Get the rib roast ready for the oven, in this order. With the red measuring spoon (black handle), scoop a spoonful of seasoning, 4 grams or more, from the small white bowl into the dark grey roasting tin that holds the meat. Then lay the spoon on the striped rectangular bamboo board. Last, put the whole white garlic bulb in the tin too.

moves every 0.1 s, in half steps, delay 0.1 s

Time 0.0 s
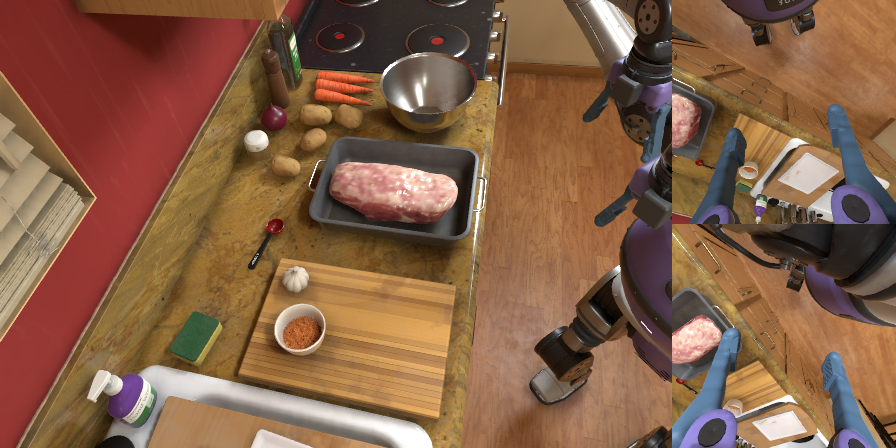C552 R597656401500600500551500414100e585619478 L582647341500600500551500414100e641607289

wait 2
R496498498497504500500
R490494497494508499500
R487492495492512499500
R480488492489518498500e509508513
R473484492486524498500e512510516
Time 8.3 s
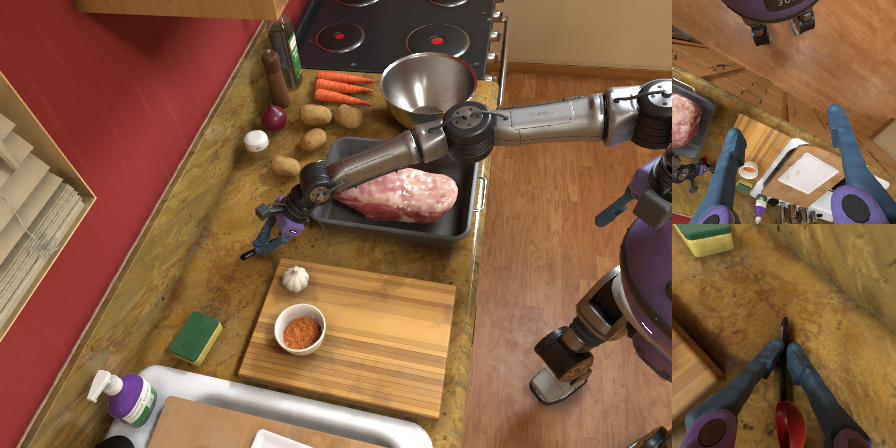C552 R429734411430568477469500595004e545681437 L582647341500600500551500414100e640608289

R500500503
R501490502
R503474500
R508454497
R512446496
R512456496
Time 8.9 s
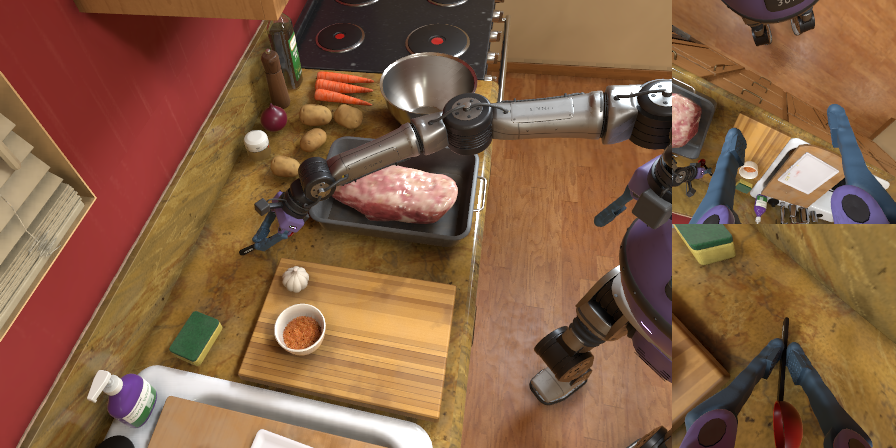C552 R430728411430568478469500595004e545678442 L582647341500600500551500414100e640608289

R510472497
R504488499
hold
hold
hold
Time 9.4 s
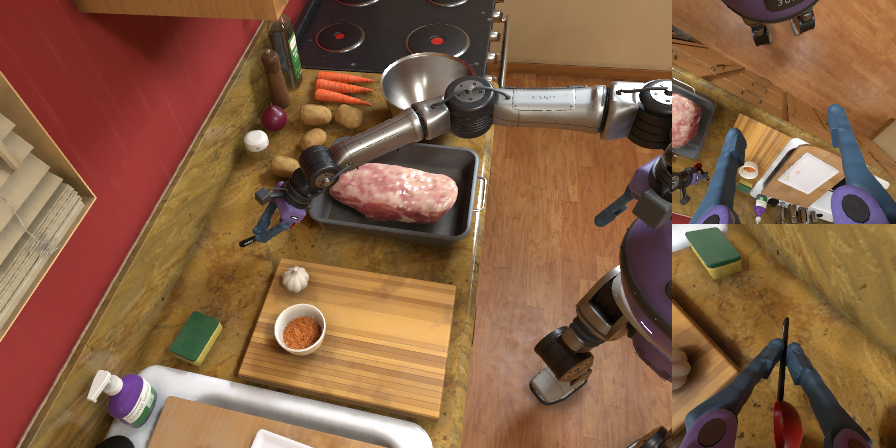C552 R432722411430568478469500595004e546674447 L582647341500600500551500414100e640608289

R499502498500506500500
R498508497500516500500
R497514495500528500500
R497518495500538500500
R494520495502544499500
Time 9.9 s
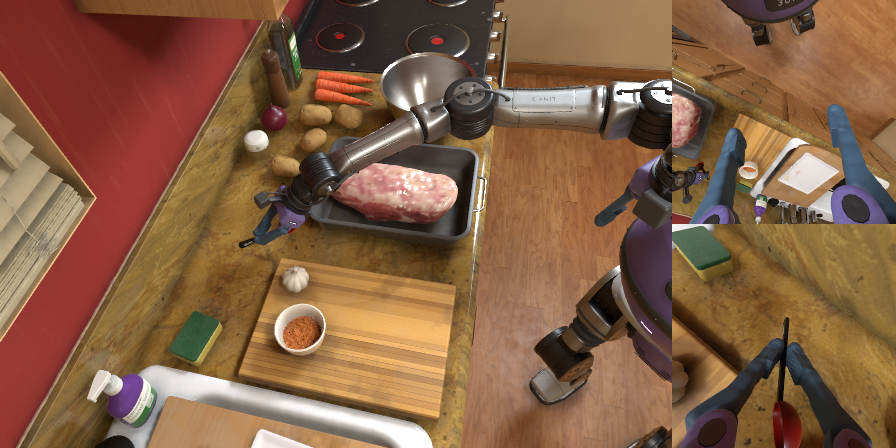C552 R431724410428568489485500599004e545673443 L582647341500600500551500414100e640608289

R492520496502546499500
R497522495500540500500
R498526497500532500500
R499528498500518500500
R500528500501508502500
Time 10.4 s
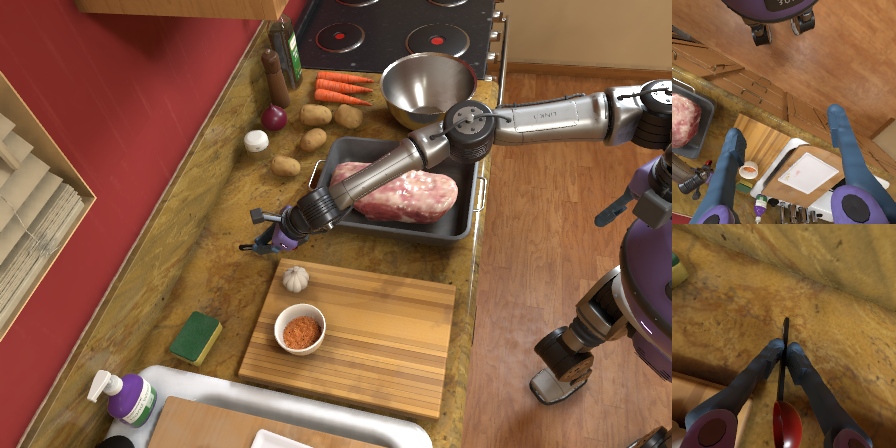C552 R430730409429569514520500598004e543677426 L582647341500600500551500414100e640608289

R501518502
R500510500500500500524
R499504498
hold
hold
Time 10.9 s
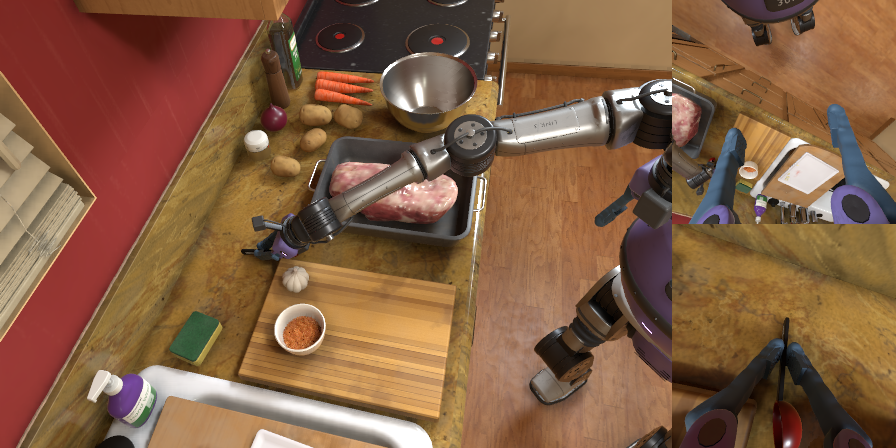C552 R430734409429568516522500598020e544679424 L582647341500600500551500414100e640608289

hold
hold
hold
R502500503499496498500
R502500506499490498500
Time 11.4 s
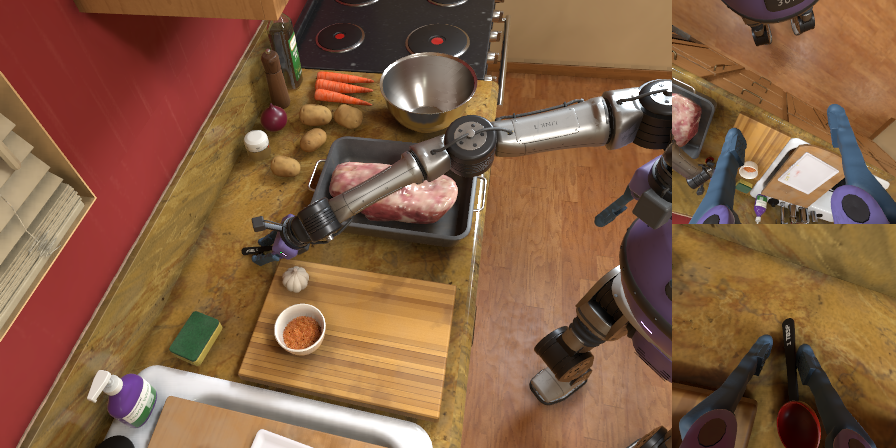C552 R430734409429569515520500598030e544678426 L582647341500600500551500414100e640608289

R501500512500486497500
R502500513499484496500
R502500513499482496500
R504502512499482496500
R503502510499486496500
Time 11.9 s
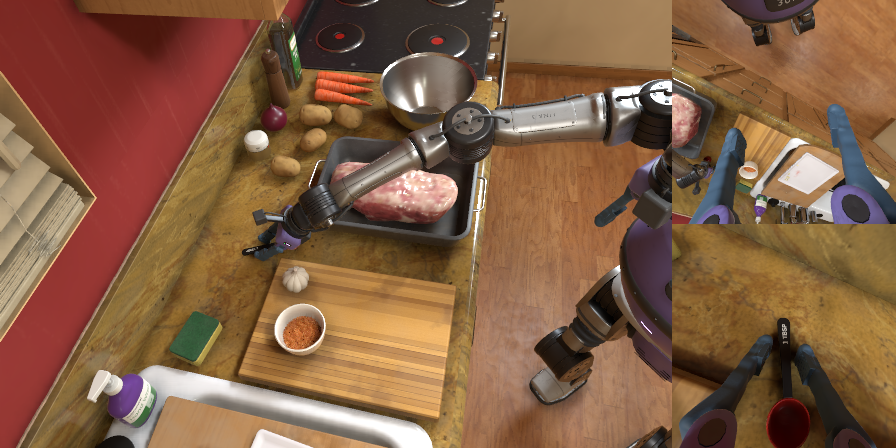C552 R431734412430571504505500600030e544678434 L582647341500600500551500414100e640608289

R503500508499490498500
R501500504
hold
hold
hold
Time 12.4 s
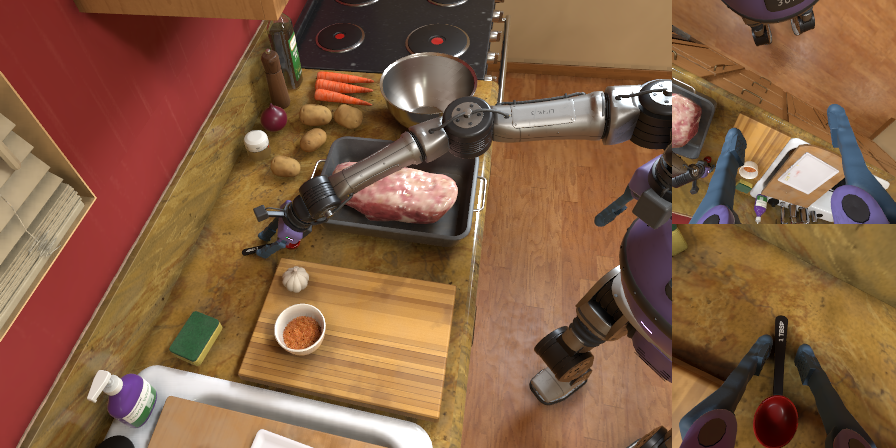C552 R431734413430572500501500600030e544678436 L582647341500600500551500414100e640608289

hold
R500500497499494496497
R499502496500490493495
R499502496501488492500
R500502493501486492500
hold
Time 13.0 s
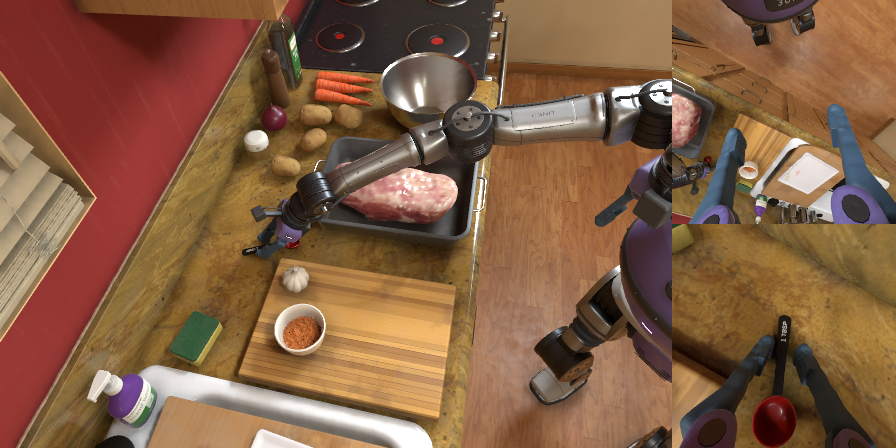C552 R431734413434575495493500600025e544679432 L582647341500600500551500414100e640608289

R500500497500498500500
R500500500
R500500500500500500475
hold
hold
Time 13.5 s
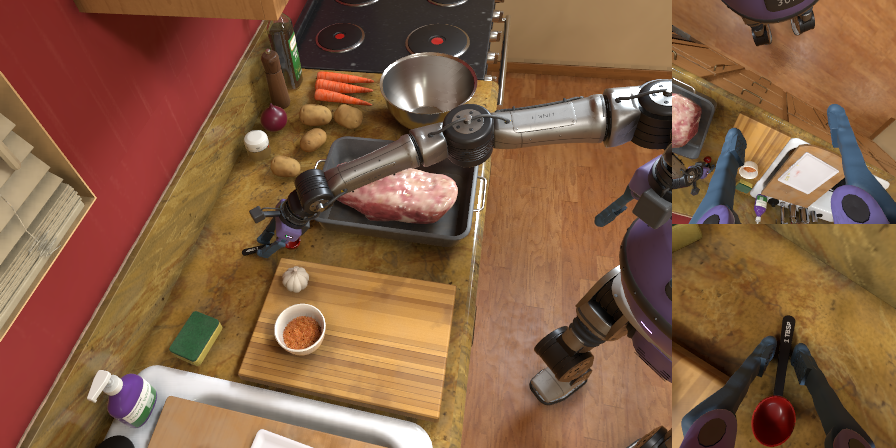C552 R431734412435576494490500600013e544679432 L582647341500600500551500414100e640608289

hold
R500494500
R500484500
R507470500499502496500
R519456496499506491500
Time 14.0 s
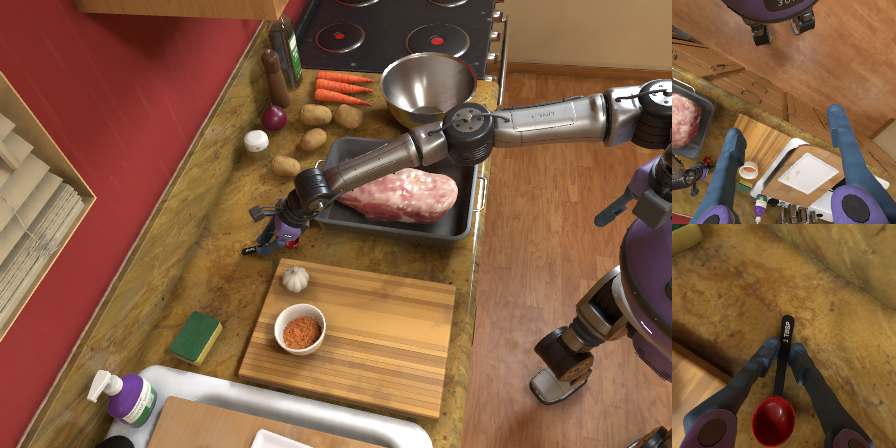C552 R431732412435576494491500600012e544676434 L582647341500600500551500414100e640608289

R537446493500512486500e502450538
R555450488498516480500e504446541
R571464486499516478500
R584480484499514481500
R591492483498514484500
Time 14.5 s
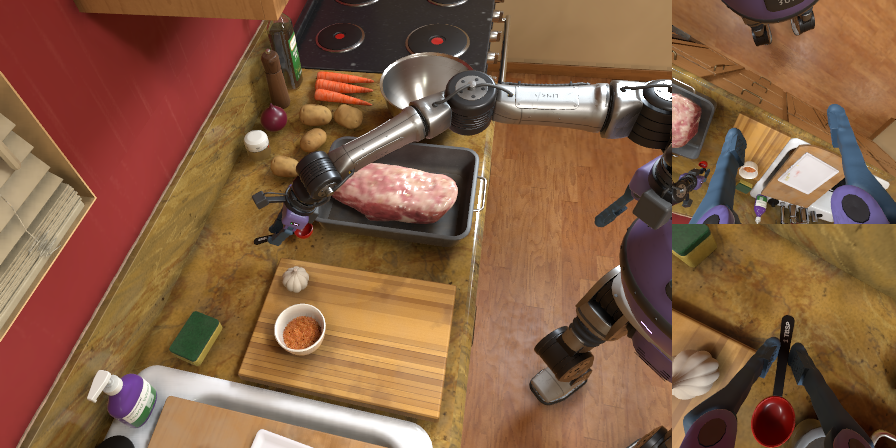C552 R445720409447585500503502600012e546664447 L582647341500600500551500414100e640608289

R595500482500512483500
R597502478500510483500
R597504478498510484500
R598506480498512484500
R598504480498512484500
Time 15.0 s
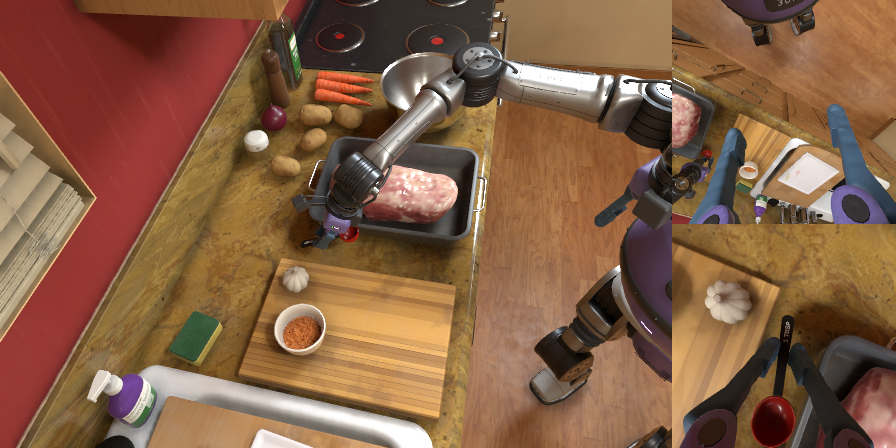C552 R472720404459591505514501599012e551662459 L582647341500600500551500414100e640608289

R589502481500510486500
R577502485501508487500
R560502487499506488500
R539502489499504491500
R520502493
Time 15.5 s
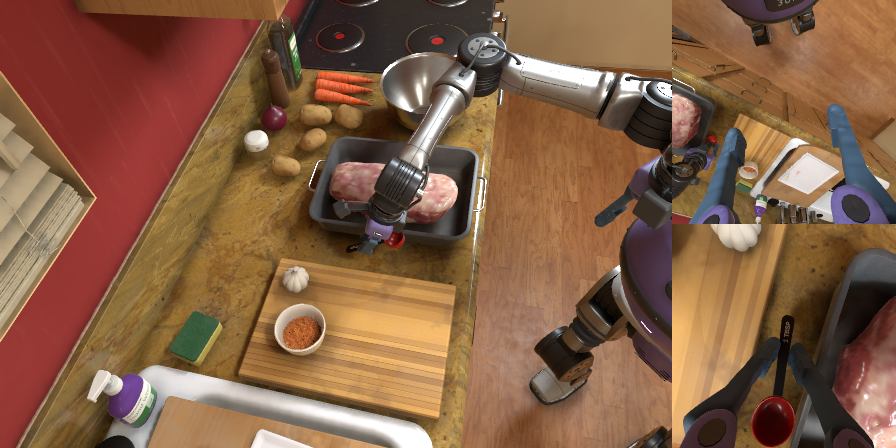C552 R493720399469595507523500597012e553661463 L582647341500600500551500414100e640608289

hold
hold
R500500500
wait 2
R500508500500502500500
R500520500500504500500
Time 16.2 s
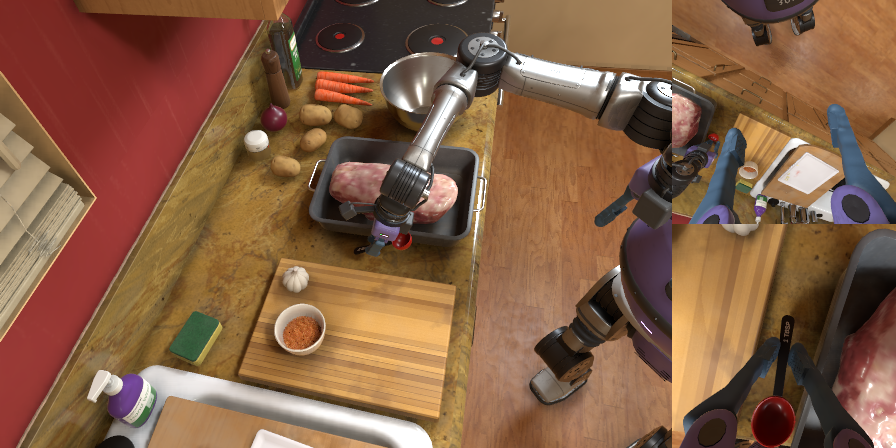C552 R494721399470595507523500597012e553661463 L582647341500600500551500414100e640608289

R501534502500504500500
R501544502500504500500e499506498
R504542499
R508534497498502501500
R506526498
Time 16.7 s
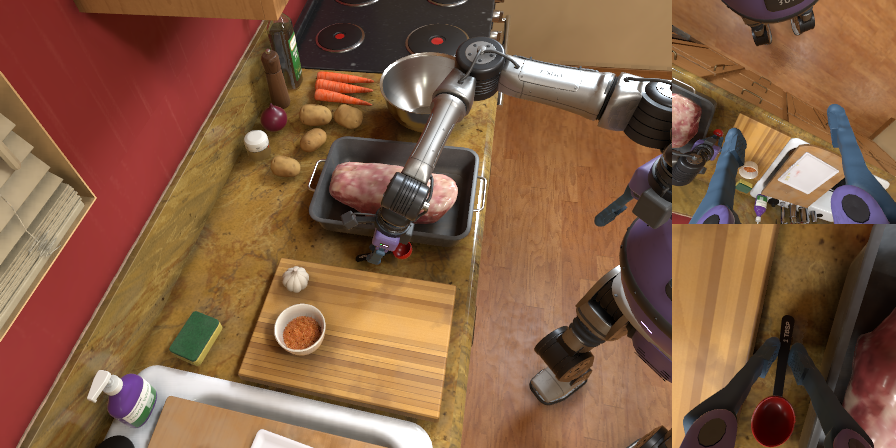C552 R495730399471595508526500596012e552664462 L582647341500600500551500414100e640607289

R504524502
R504520502502500499500
R503514500502500499511
R500508500
hold
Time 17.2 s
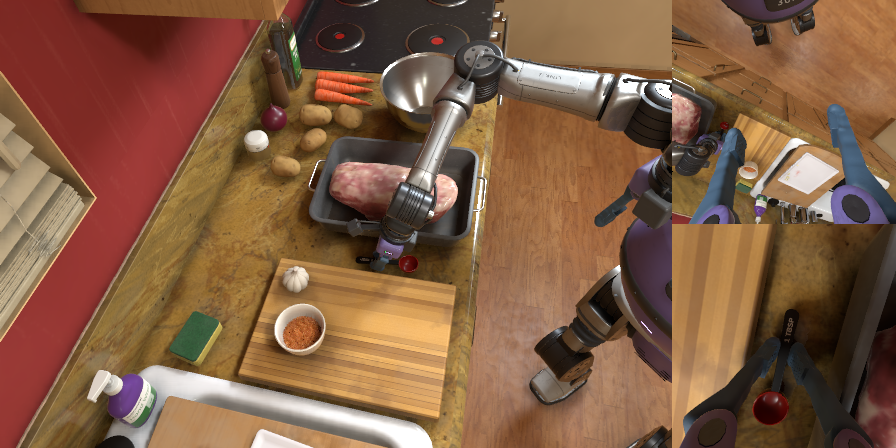C552 R496735398470595508527500596012e552665462 L582647341500600500551500414100e640607289

hold
R500498500
R500488500499500498500
R500478500498500494500
R500482500495500479500
